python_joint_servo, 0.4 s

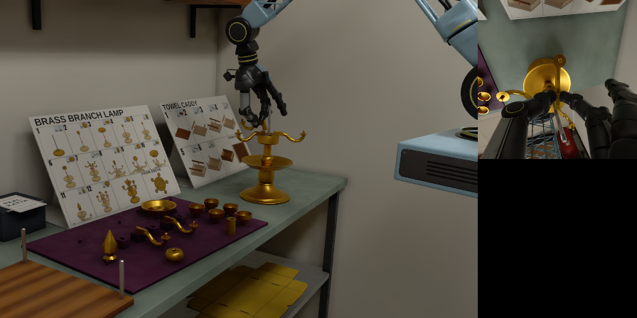R joints -1 36 7 95 -22 57 108, 744 4 243, -6 -25 -97, 5 -97 25, 2, tips 0 -13 175, 30 95 176, 0 12 177, -30 96 176. Torso joints 559. Camera -275 1194 476, 66 -72 -23, -73 -68 5
arm.servo_j([-0.013, 0.628, 0.125, 1.656, -0.380, 0.990, 1.882])
arm.gripper.move(0.002)
arm.move_thumb(0.000, -0.013, 0.175)
arm.move_index(0.030, 0.095, 0.176)
arm.move_middle(0.000, 0.012, 0.177)
arm.move_ring(-0.030, 0.096, 0.176)
torso.move(0.559)

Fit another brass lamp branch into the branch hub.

arm.servo_j([-0.005, 0.634, 0.139, 1.671, -0.392, 0.958, 1.910])
arm.gripper.move(0.000)
arm.move_thumb(0.000, 0.007, 0.166)
arm.move_index(0.030, 0.096, 0.176)
arm.move_middle(0.000, -0.019, 0.160)
arm.move_ring(-0.030, 0.096, 0.175)
